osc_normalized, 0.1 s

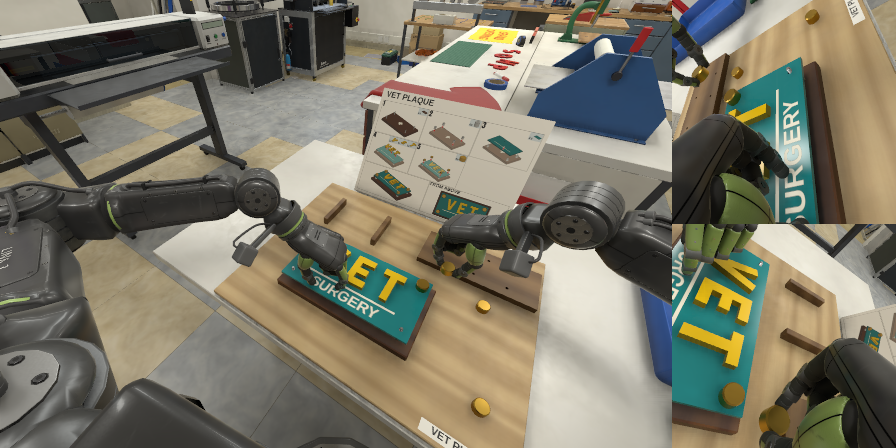R 465 -35 117, 2 0 -100, 43 90 1, 10, tips 16 29 124, 15 63 125, 6 45 62, -10 43 56, -22 42 50. L 364 175 72, 1 0 -100, -19 98 0, 23, tips 14 -20 125, 15 -74 125, 6 -43 74, -10 -40 66, -21 -39 59. Base. Camera 94 32 530, 65 29 -70, 40 -92 0

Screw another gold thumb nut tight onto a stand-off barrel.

[-0.137, 0.051, 0.001, 0.006, 0.006, -0.019, 1.00, 0.000, 0.000, 0.000, 0.000, 0.000, 0.000, 0.000, 0.000, 0.000, 0.000, 0.000, 0.000, 0.000, 0.000, 0.000, 0.000, 0.000, 0.000, 0.000, 0.000, 0.000, 0.83, 0.005, -0.007, -0.001, 0.000, 0.000, 0.000, 0.000, 0.000, 0.000, 0.000, 0.000, 0.000, 0.000, 0.000, 0.000, 0.000, 0.000, 0.000]
